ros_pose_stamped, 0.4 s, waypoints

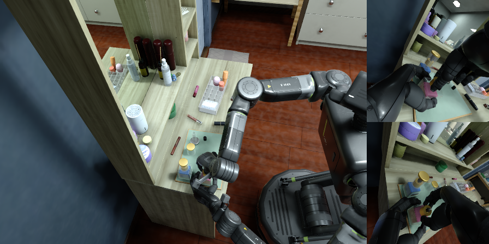R 548 21 88, 0 -1 -100, 50 -86 1, 25, tips 14 26 125, 24 66 125, 6 67 126, -10 40 61, -21 39 55. L 550 27 55, -14 -93 -34, -99 15 0, 47, tips 15 -16 124, 24 -78 126, 6 -78 125, -10 -43 56, -22 -41 51. Base. Camera 534 505 1154, 8 -56 -82, -100 -2 -9
right_pose: {position: {x: 0.5485, y: 0.0214, z: 0.0882}, orientation: {x: 0.966, y: 0.260, z: 0.000, w: 0.003}}
right_gripper: {position: 0.0249}
right_thumb: {thumb_x: 0.0142, thumb_y: 0.0264, thumb_z: 0.1245}
right_index: {index_x: 0.0240, index_y: 0.0660, index_z: 0.1255}
right_middle: {middle_x: 0.0060, middle_y: 0.0666, middle_z: 0.1256}
right_ring: {ring_x: -0.0096, ring_y: 0.0400, ring_z: 0.0612}
right_little: {little_x: -0.0213, little_y: 0.0389, little_z: 0.0553}
left_pose: {position: {x: 0.5496, y: 0.0270, z: 0.0549}, orientation: {x: 0.533, y: -0.621, z: 0.374, w: 0.436}}
left_gripper: {position: 0.0472}
left_thumb: {thumb_x: 0.0154, thumb_y: -0.0158, thumb_z: 0.1244}
left_index: {index_x: 0.0238, index_y: -0.0776, index_z: 0.1256}
left_middle: {middle_x: 0.0058, middle_y: -0.0784, middle_z: 0.1253}
left_ring: {ring_x: -0.0101, ring_y: -0.0431, ring_z: 0.0562}
left_little: {little_x: -0.0224, little_y: -0.0414, little_z: 0.0505}
base: {forward: 0.0000, left: 0.0000, turn_left: 0.000}

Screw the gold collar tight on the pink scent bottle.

right_pose: {position: {x: 0.5480, y: 0.0215, z: 0.0883}, orientation: {x: 0.927, y: 0.375, z: -0.001, w: 0.001}}
right_gripper: {position: 0.0058}
right_thumb: {thumb_x: 0.0168, thumb_y: 0.0474, thumb_z: 0.1184}
right_index: {index_x: 0.0226, index_y: 0.0557, index_z: 0.1225}
right_middle: {middle_x: 0.0060, middle_y: 0.0569, middle_z: 0.1216}
right_ring: {ring_x: -0.0097, ring_y: 0.0402, ring_z: 0.0633}
right_little: {little_x: -0.0211, little_y: 0.0391, little_z: 0.0573}
left_pose: {position: {x: 0.5496, y: 0.0267, z: 0.0547}, orientation: {x: 0.534, y: -0.621, z: 0.374, w: 0.436}}
left_gripper: {position: 0.0321}
left_thumb: {thumb_x: 0.0166, thumb_y: -0.0334, thumb_z: 0.1215}
left_index: {index_x: 0.0237, index_y: -0.0685, index_z: 0.1241}
left_middle: {middle_x: 0.0052, middle_y: -0.0702, middle_z: 0.1235}
left_ring: {ring_x: -0.0102, ring_y: -0.0432, ring_z: 0.0561}
left_little: {little_x: -0.0221, little_y: -0.0414, little_z: 0.0504}
base: {forward: 0.0000, left: -0.0001, turn_left: 0.000}
